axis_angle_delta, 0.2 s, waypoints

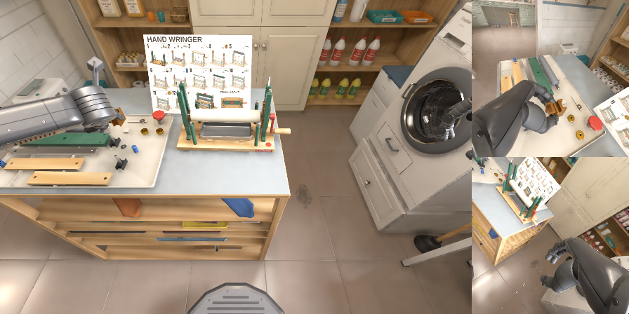R 331 -400 1163, -1 0 -100, 94 34 -1, 33, tips 15 23 125, 23 71 126, 6 71 126, -10 40 66, -22 39 59. L 582 372 1010, 63 -16 -76, -11 -99 12, 19, tips 15 -31 124, 23 -65 125, 6 -65 125, -10 -42 56, -22 -41 51. Base. Head 0 50. Camera 72 -1 1438, 64 0 -77, 0 -100 0

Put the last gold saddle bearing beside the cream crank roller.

right position: 0.0 0.1 0.1; rotation: 1.00 0.07 -0.03 0.4; gripper: 3.2; thumb: 0.0 0.0 0.0; index: 0.0 0.0 0.0; ring: 0.0 0.0 -0.1; little: 0.0 0.0 -0.1
left position: 2.0 -4.0 4.0; rotation: -0.62 -0.67 0.41 0.9; gripper: 0.5; thumb: 0.4 -2.7 -1.1; index: -0.1 1.3 -0.4; middle: 0.0 1.2 -0.5; ring: 0.0 0.0 0.0; little: 0.0 0.0 0.0
base: 0.0 -0.1 0.0
head: 0.2 -0.6
